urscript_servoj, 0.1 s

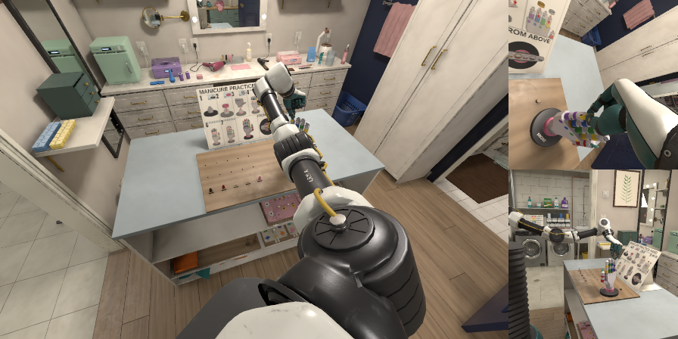R joints 53 44 44 -11 -86 39, 421 -733 235, -27 -7 -96, 20 -98 1, 0, tips 16 41 123, 17 53 126, 7 45 63, -10 43 56, -22 42 51. Torso joints 375. Base. Head -48 46. Camera 55 -65 677, 45 -51 -73, -74 -67 1
servoj([0.9301, 0.7740, 0.7752, -0.1948, -1.5095, 0.6740])
rq_move(255)
set_thumb([0.016, 0.041, 0.123])
set_index([0.017, 0.053, 0.126])
set_middle([0.007, 0.045, 0.063])
set_ring([-0.010, 0.043, 0.056])
set_little([-0.022, 0.042, 0.051])
set_torso([0.375])
set_base([0.000, 0.000, 0.0000])
set_head([-0.8358, 0.7992])

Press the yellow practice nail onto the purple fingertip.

servoj([0.9146, 0.7768, 0.7839, -0.1816, -1.5144, 0.6777])
set_thumb([0.019, 0.049, 0.120])
set_index([0.019, 0.041, 0.121])
set_little([-0.021, 0.041, 0.051])
set_base([0.000, 0.000, 0.0001])
set_head([-0.8331, 0.7992])
